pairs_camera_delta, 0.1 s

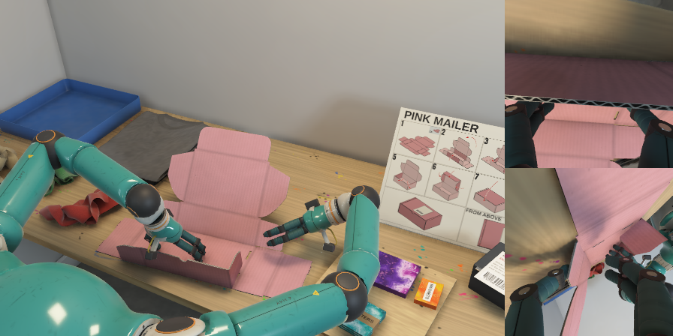R 58 164 1350, -84 38 38, -38 8 -92, 47, tips 0 -33 145, 12 32 147, -12 31 146. L -183 202 1357, 20 57 80, -93 -15 34, 104, tips 0 61 146, 12 -60 147, -12 -59 147. Base. Camera 954, -4 -82 -57

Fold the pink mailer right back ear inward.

R: position x=-6 y=-1 z=-23 rotation rx=+0.9 ry=-1.0 rz=-0.4 grip=+1 thumb thumb_x=+0 thumb_y=+0 thumb_z=+0 index index_x=+0 index_y=+1 index_z=+0 middle middle_x=+0 middle_y=+0 middle_z=+0 | L: position x=+0 y=+10 z=+8 rotation rx=-0.3 ry=-0.3 rz=+0.5 grip=+1 thumb thumb_x=+0 thumb_y=-1 thumb_z=+0 index index_x=+0 index_y=-3 index_z=+0 middle middle_x=+0 middle_y=+0 middle_z=+0 | base forward=+0 left=+0 turn_left=+0.0
